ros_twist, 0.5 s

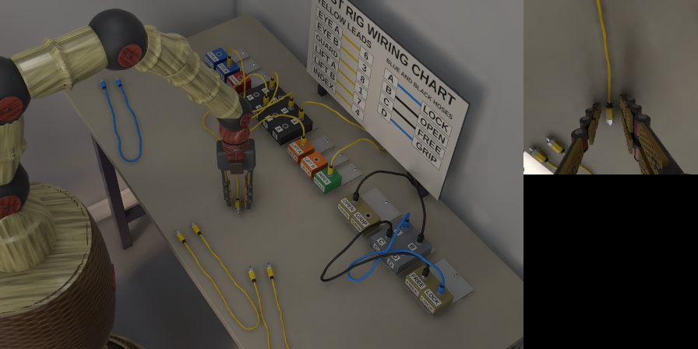R 521 197 23, 0 -13 -99, 99 -11 1, 33. Base. Camera 378 -916 1502, 11 62 -78, 99 -17 1

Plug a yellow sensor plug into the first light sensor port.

twist: {linear: {x: 0.000, y: 0.000, z: -0.001}, angular: {x: 0.00, y: 0.00, z: 0.00}}
gripper: {position: 0.000}
cmd_vel: {linear: {x: 0.000, y: 0.000}, angular: {z: 0.000}}
